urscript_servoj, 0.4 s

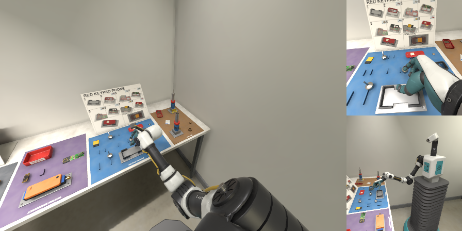R joints 21 9 97 16 -64 46, 607 -230 73, 34 55 -76, 86 -52 0, 30, tips 15 15 124, 15 78 126, 6 43 74, -10 40 66, -21 39 59. Torso joints 344. Base. Head -43 35. Camera 74 -64 638, 57 -56 -59, -69 -73 3
servoj([0.3719, 0.1515, 1.6961, 0.2852, -1.1186, 0.8089])
rq_move(174)
set_thumb([0.015, 0.015, 0.124])
set_index([0.015, 0.078, 0.126])
set_middle([0.006, 0.043, 0.074])
set_ring([-0.010, 0.040, 0.066])
set_little([-0.021, 0.039, 0.059])
set_torso([0.344])
set_base([0.000, 0.000, 0.0000])
set_head([-0.7583, 0.6053])

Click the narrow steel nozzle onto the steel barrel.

servoj([0.5877, 0.1512, 1.3998, 0.6865, -1.2050, 0.2970])
set_thumb([0.014, 0.015, 0.124])
set_middle([0.006, 0.044, 0.074])
set_little([-0.021, 0.039, 0.060])
set_base([0.000, 0.000, -0.0001])
